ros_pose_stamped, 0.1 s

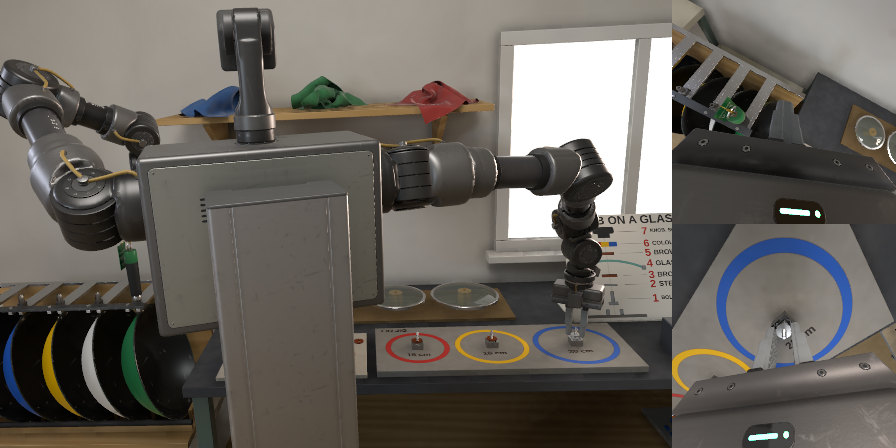R 243 -766 855, 0 0 -100, -74 -68 0, 20. L 633 200 1170, 71 0 -71, 0 -100 0, 0. Base. Camera -852 98 1497, 94 -23 -26, -25 -97 -5
right_pose: {position: {x: 0.2434, y: -0.7659, z: 0.8549}, orientation: {x: -0.916, y: 0.402, z: 0.000, w: 0.000}}
right_gripper: {position: 0.0200}
left_pose: {position: {x: 0.6327, y: 0.1999, z: 1.1696}, orientation: {x: 0.924, y: -0.002, z: 0.383, w: 0.001}}
left_gripper: {position: 0.0000}
base: {forward: 0.0000, left: 0.0000, turn_left: 0.000}

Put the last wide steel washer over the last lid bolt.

right_pose: {position: {x: 0.2435, y: -0.7661, z: 0.8497}, orientation: {x: -0.916, y: 0.402, z: 0.000, w: 0.000}}
right_gripper: {position: 0.0170}
left_gripper: {position: 0.0004}
